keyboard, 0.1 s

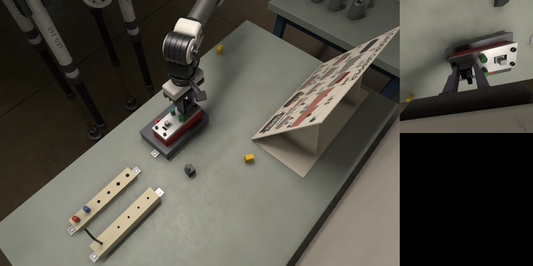R -54 712 510, 0 100 0, -69 0 -72, 33. Base. Camera 823, -1 87 50, 100 2 0

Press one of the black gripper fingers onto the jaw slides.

> r4 z5
